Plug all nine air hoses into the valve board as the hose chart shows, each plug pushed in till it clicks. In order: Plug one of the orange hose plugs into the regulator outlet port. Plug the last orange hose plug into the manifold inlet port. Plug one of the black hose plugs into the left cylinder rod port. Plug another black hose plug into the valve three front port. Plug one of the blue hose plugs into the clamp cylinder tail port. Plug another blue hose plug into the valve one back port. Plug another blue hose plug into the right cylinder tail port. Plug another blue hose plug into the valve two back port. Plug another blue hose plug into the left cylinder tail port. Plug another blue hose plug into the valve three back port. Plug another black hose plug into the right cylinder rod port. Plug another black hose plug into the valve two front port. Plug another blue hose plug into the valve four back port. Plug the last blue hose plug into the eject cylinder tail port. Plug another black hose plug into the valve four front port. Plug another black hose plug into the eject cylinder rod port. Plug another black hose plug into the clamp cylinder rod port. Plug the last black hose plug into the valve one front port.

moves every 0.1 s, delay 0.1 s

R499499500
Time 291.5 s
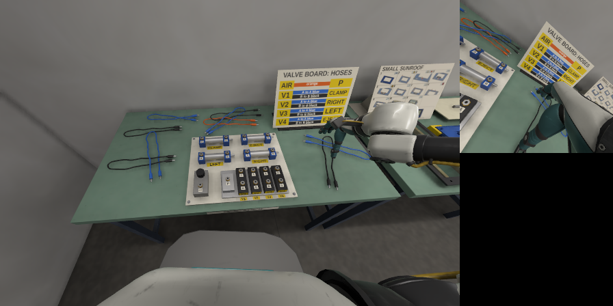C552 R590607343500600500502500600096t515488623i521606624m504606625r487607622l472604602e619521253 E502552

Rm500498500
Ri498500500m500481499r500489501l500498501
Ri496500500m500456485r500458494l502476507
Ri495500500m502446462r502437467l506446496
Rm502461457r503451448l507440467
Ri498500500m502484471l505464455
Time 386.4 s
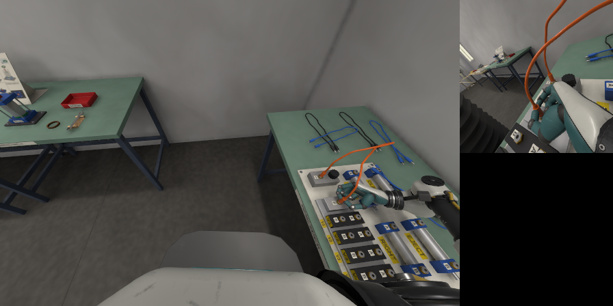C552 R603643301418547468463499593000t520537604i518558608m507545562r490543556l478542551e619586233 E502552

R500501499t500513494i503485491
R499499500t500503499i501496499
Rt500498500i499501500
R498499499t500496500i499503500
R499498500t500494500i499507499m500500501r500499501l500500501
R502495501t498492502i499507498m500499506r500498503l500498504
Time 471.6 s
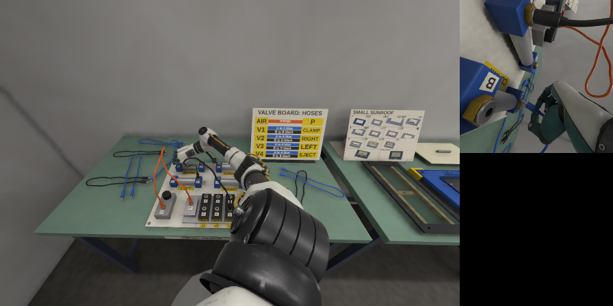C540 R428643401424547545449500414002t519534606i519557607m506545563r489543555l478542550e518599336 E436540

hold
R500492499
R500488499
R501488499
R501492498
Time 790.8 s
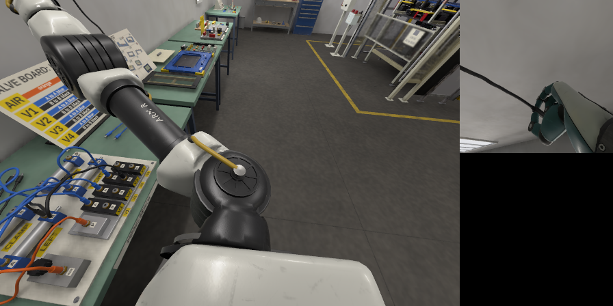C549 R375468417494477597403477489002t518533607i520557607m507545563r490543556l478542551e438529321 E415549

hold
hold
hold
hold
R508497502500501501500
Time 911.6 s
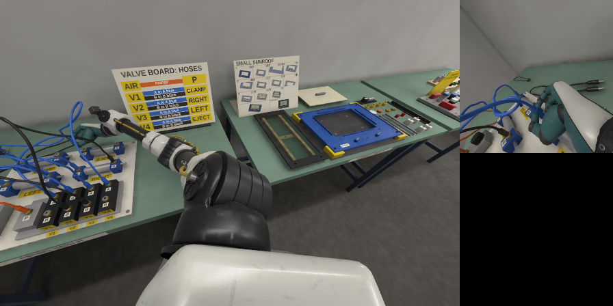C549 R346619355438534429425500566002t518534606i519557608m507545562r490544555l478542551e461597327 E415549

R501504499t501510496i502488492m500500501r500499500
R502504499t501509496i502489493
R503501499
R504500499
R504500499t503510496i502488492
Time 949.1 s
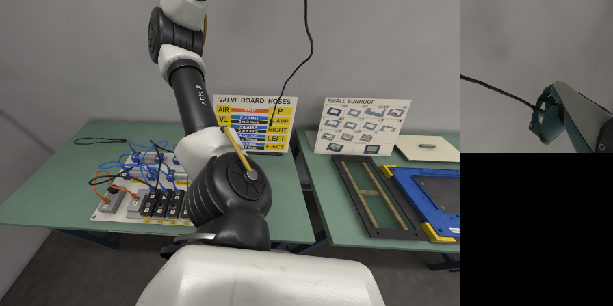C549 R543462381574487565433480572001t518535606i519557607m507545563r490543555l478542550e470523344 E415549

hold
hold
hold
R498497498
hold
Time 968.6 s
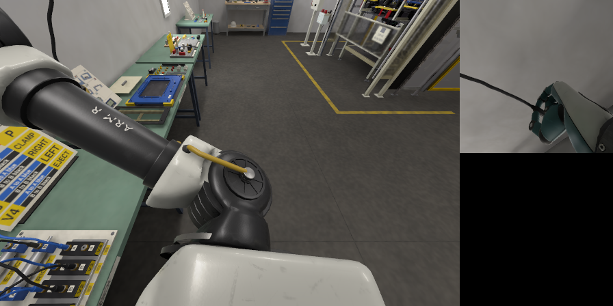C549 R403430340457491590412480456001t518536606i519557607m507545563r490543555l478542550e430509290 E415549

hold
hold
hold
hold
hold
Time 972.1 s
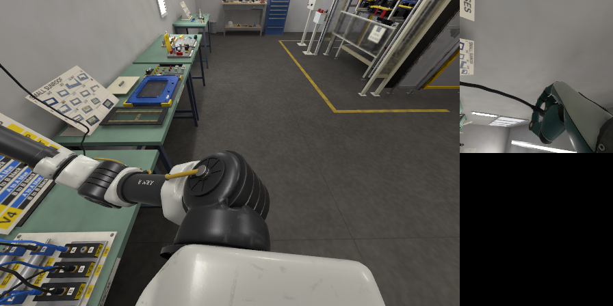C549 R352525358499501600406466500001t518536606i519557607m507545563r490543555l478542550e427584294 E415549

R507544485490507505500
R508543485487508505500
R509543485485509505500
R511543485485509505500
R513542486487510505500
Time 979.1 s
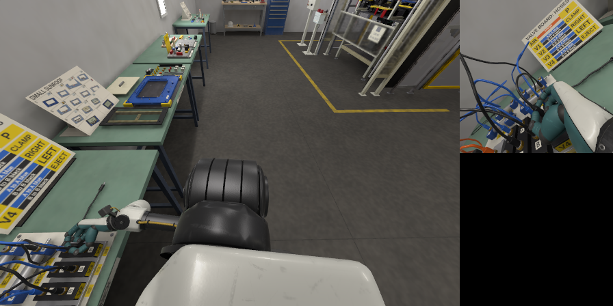C549 R371644268453521414412500548001t518535606i519557607m507545563r490543555l478542550e495632282 E415549

hold
hold
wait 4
R499503498
R499506497
R499507498
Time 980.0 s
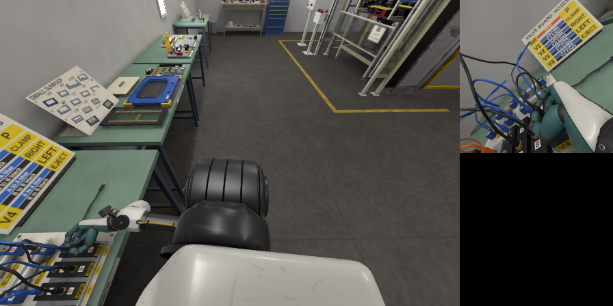C549 R371645267453521414412500548001t518535606i519557607m507545563r490543555l478542550e495632282 E415549

R500506499
R500504500
R501503500
R502501500
R502501500
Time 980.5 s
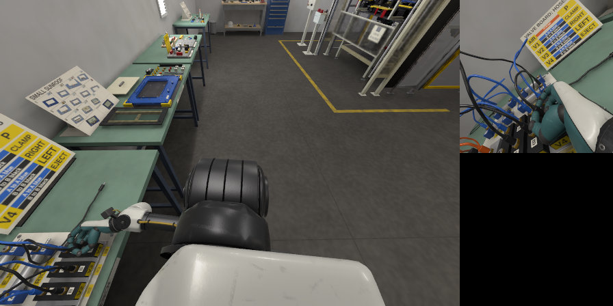C549 R371648267453521414412500548001t519535606i519557607m507545563r490543555l478542550e494632283 E415549

R503501501
R504501502
R504501503
R503501503
R503501503
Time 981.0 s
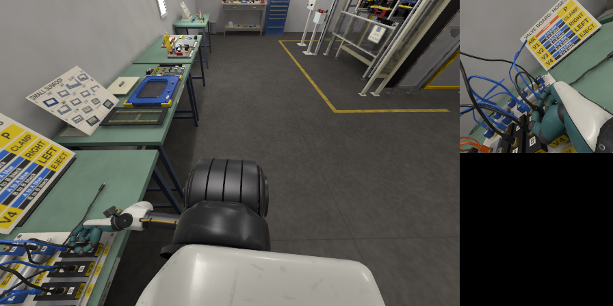C549 R372648269453521414412500548001t518536606i519557607m507545563r490543555l478542550e496632284 E415549

R503501503
R502503501
R500504498
hold
hold
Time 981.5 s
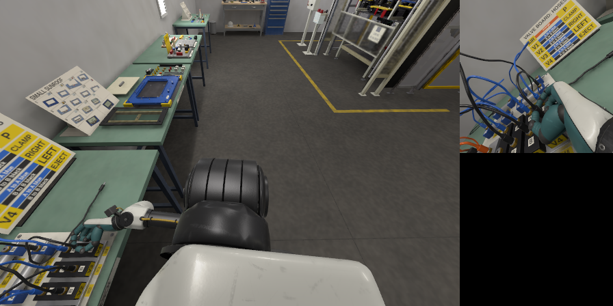C549 R372648269453520414412500548001t519536606i518558607m507545563r490543555l478542550e496632285 E415549

hold
R503504498507500496500
R504507498513500492500
R504510499510500494500
R502511499504500497500
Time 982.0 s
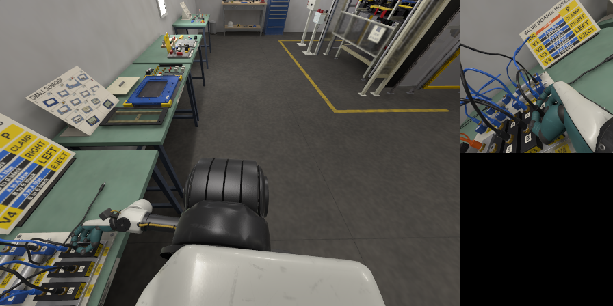C549 R373650269454532417412499548001t518536605i518558607m507545563r490543555l478542550e495633282 E415549

R502513500
R503514499
R504514499
R504513499
R504511500
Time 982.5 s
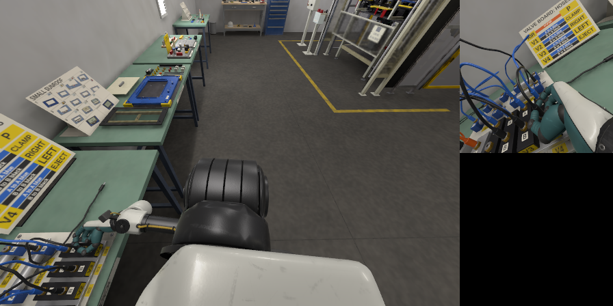C549 R372652269454533418412499548000t521536605i518558608m507545563r490543555l478542550e494633281 E415549

R504510501
R503511501
R503512501
R502512501
R502513500
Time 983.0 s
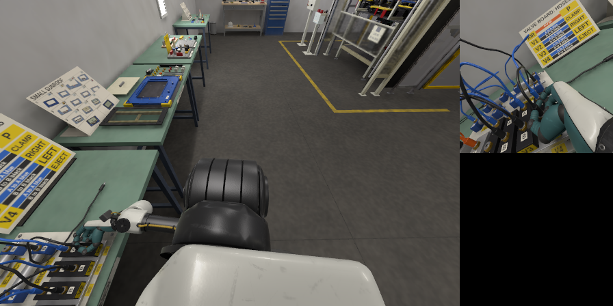C548 R372652270454533418412498548000t521536605i519558608m507545563r490543555l478542550e494633282 E415549

R502513499
hold
R503513499
hold
R503508500
R503504499
R503504499500500498500
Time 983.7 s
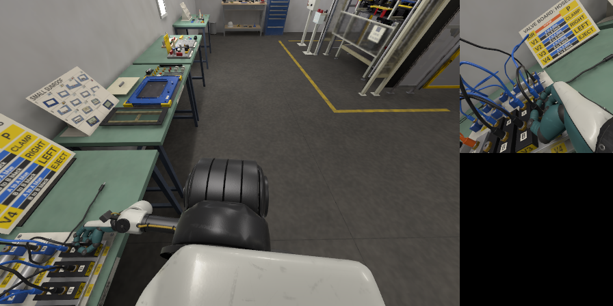C549 R372652269454534418412498548000t522536604i518558608m507545563r490543555l478542550e494633282 E415549

R503504499
hold
hold
R501502499t499510495i502489494
R500500499t500499500i500499500
R500500499t500498500i500502500
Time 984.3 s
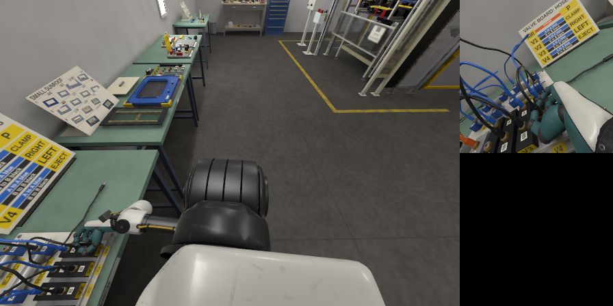C549 R372652269455534418412499548001t521536605i518558608m507545563r490543555l478542550e495633281 E415549

R500500499t501496500i500503500
R501499500t499493500i499507499m500499503r500499502l500499501
R502497502t497492501i499507499m500499507r500496504l501498505
R504494506t497497501i500504499m500498507r500499505l500499504
R506491511t498500501i500501500m499500506r500499503l501498504
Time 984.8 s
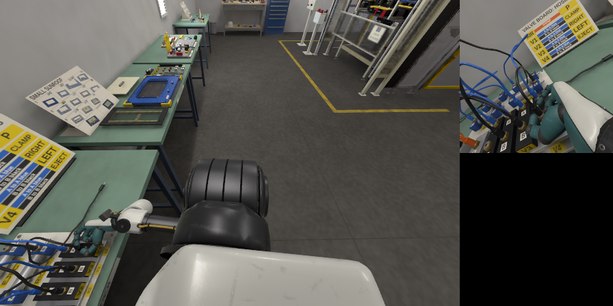C549 R373652270455535418412500548013t520527606i517567607m507544568r490541559l478540554e496633281 E415549

R510490516i500499500m499500504r500501504l501499504
R512489520t499500500m500500503r500500504l501499504
R512491519t499500500m500500502
R509492515r500500502
R505495508l500500501
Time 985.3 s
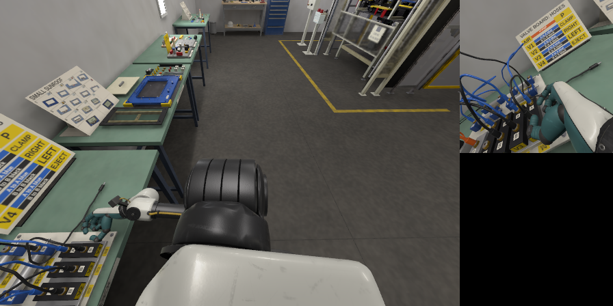C549 R379647279455535418412500548012t518528606i517566607m506543574r490541564l479539559e501631292 E415549

Rr500499501
R500499499r500499501
hold
R500498500t499494500i499506500
R501491504499500500500t498485506i498517508
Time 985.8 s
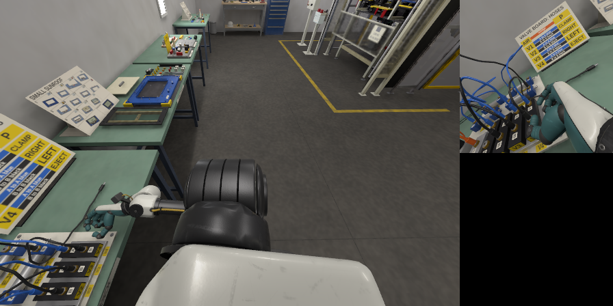C549 R379647281455534418412500548012t517528606i517566607m506544574r490540566l479539560e503630295 E415549

R502483508t498482513i498521516
R504474509504499500500t499483515i499515514
R507470510511499499500t499490510
R510474511518499498500
R512482513524500497500
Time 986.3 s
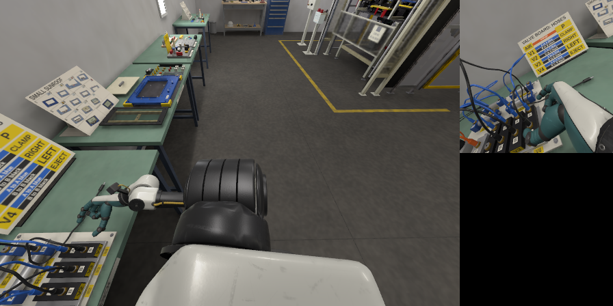C549 R382636286456543421412496547047t515504623i515589624m506544574r490540566l479539560e504627302 E415549

R514489515528501496500
R516492517529503494500
R518494519530504493500
R519496521529505492500
R521497523528506491500
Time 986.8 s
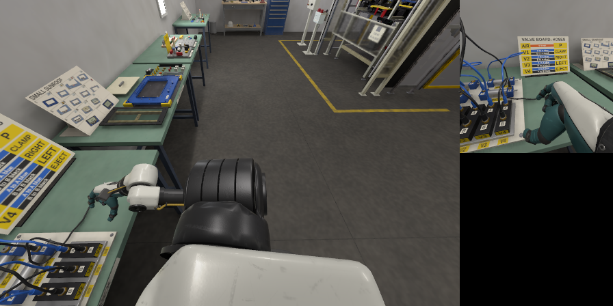C549 R391632297459580456413481545047t515504623i515589624m506544574r490540566l479539560e508626305 E415549

R524498525529507489500
R526500526528507488500
R528503528527507486500
R530513528525506483500
R531523527522504480500
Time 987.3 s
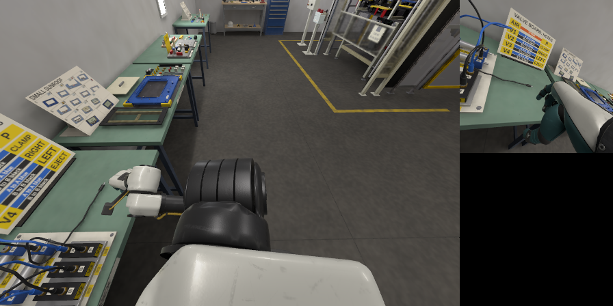C549 R405634314476597505414476545047t515504623i515589624m506544574r490540566l479539560e509628298 E415549

R529532525518503480500
R526537521514502480500
R521534516510501483500
R517528512508500486500
R513522508506500489500
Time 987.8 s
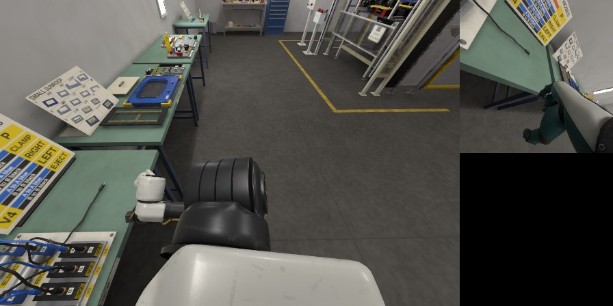C549 R420650327509594532410494544047t515504623i515589624m506544574r490540566l479539560e513629294 E415549

R509516505504500493500
R504508502502500496500
hold
hold
hold
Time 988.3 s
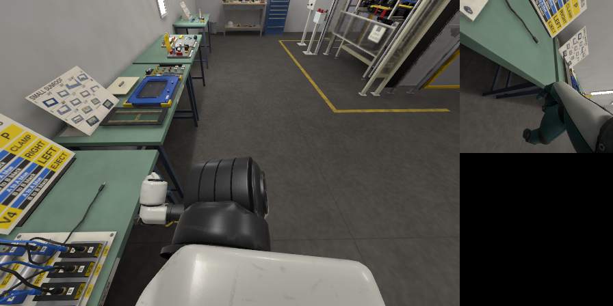C549 R424656330518591536410500543047t515504623i515589624m506544574r490540566l479539560e514629292 E415549

B504494506
B510484517
B516474529
B523465539
B529457547
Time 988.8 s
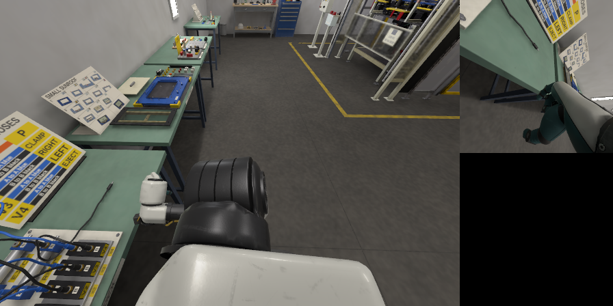C548 R423656331517591537410500543047t515504623i515589624m506544574r490540566l479539560e515629293 E415549

B533451554
R499500501 B534449557
B535449557
B533451555
B530455551
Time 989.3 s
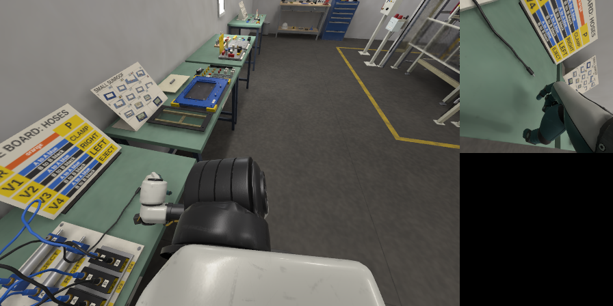C549 R424657329518592536410500543047t515504623i515589624m506544574r490540566l479539560e517629288 E415549

B527460545
B521468535
B514478525
B507489513
hold
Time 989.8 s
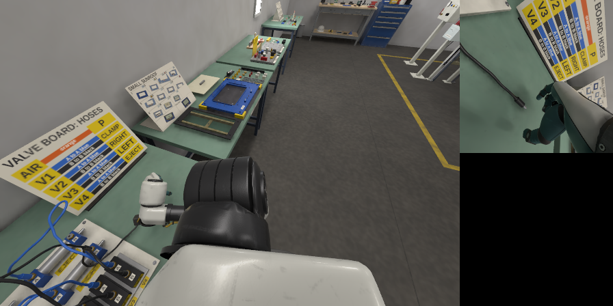C549 R425657328518591536410501543047t515504623i515589624m506544574r490540566l479539560e516629289 E415549

hold
hold
hold
hold
hold
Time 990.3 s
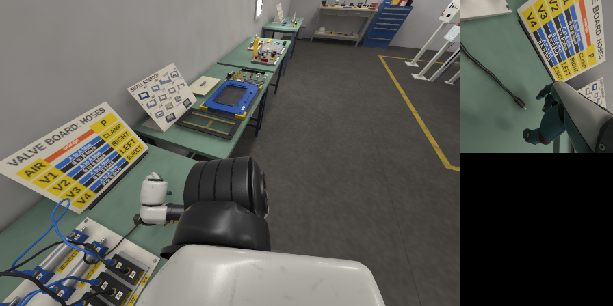C549 R424656330517591537410500543047t515504623i515589624m506544574r490540566l479539560e514629293 E415549

hold
hold
hold
hold
R499490499501500501500
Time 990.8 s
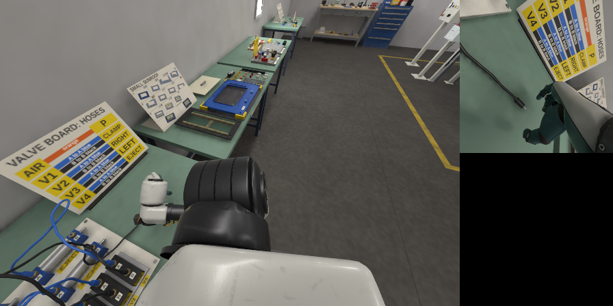C549 R424656330518591536410500543047t515504623i515589624m506544574r490540566l479539560e514629293 E415549

R499481500503501502500
R498472499504501503500
R497466499504501504500
R495461500503500504500
R495465500502499502500
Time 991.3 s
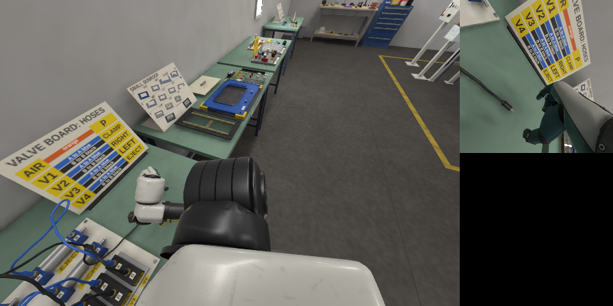C549 R423644330513590541411493544047t515504623i515589624m506544574r490540566l479539560e513629293 E415549

R495496500498499497500
R495527500495499494500
R497539499496499494500
R499534498498500497500
R500525498
